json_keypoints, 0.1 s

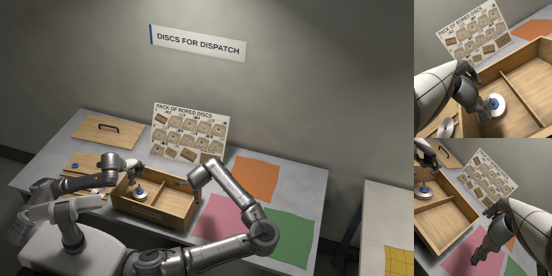R 576 -210 232, 0 0 -100, 95 30 0, 104, tips 9 -10 133, 25 112 135, 6 113 135, -11 113 131. L 613 96 142, -1 -17 -98, -100 8 0, 28, tips 15 -20 122, 16 -81 123, 7 -47 80, -11 -44 71. Base. Camera -433 -581 1539, 70 23 -68, 33 -95 2
{"right": {"points": [575.6, -210.4, 352.4, 516.5, -228.9, 232.4, 634.6, -192.0, 232.4], "thumb": [8.8, -10.0, 133.1], "index": [24.9, 112.2, 134.9], "middle": [6.5, 112.7, 135.3], "ring": [-11.4, 113.1, 131.3]}, "left": {"points": [615.1, 117.0, 260.1, 589.2, 98.0, 142.0, 637.5, 94.3, 141.9], "thumb": [14.6, -19.7, 122.0], "index": [16.5, -81.4, 123.4], "middle": [6.6, -47.1, 80.4], "ring": [-10.8, -43.5, 71.1]}, "base": [0.0, 0.0, 0.000]}

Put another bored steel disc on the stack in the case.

{"right": {"points": [575.5, -210.5, 352.4, 516.5, -229.1, 232.4, 634.6, -192.2, 232.4]}, "left": {"points": [615.2, 117.1, 259.9, 587.7, 98.1, 141.8, 639.1, 94.1, 141.7], "thumb": [14.1, -16.7, 125.5], "index": [17.0, -86.4, 127.9], "middle": [6.6, -47.6, 85.4], "ring": [-10.8, -43.5, 71.2]}, "base": [-0.1, 0.1, 0.000]}
